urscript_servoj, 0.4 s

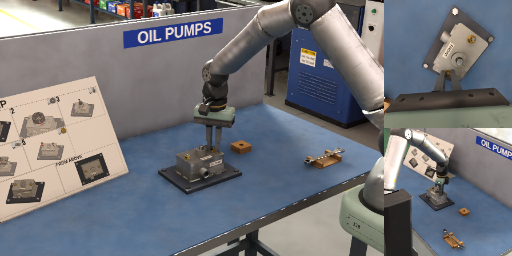R joints 51 34 -23 103 17 47 60, 227 -480 82, 0 0 -100, 60 -80 0, 13. Torso joints 529. Base. Camera 1093 606 734, -54 -74 -39, -81 58 1
servoj([0.8954, 0.5911, -0.3998, 1.7944, 0.3038, 0.8143, 1.0535])
rq_move(226)
set_torso([0.529])
set_base([0.000, 0.000, 0.0000])

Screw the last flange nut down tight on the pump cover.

servoj([0.7279, 0.6689, -0.6311, 1.7974, 0.5097, 0.8428, 1.8471])
rq_move(255)
set_base([0.000, 0.000, 0.0001])
